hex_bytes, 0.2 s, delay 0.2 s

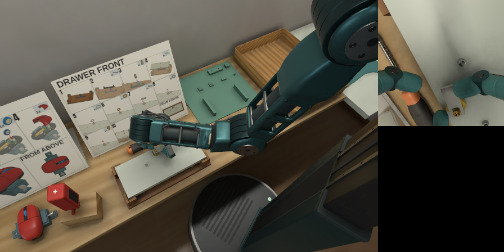R -76 769 392, 0 100 0, -39 0 -92, 42, tips 0 -32 137, 20 12 133, -28 16 137. Base. Camera 831, 2 85 53, 100 -3 0

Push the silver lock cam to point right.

7FB7FE7F9800800800AA080080080082A81B814800800800800800800
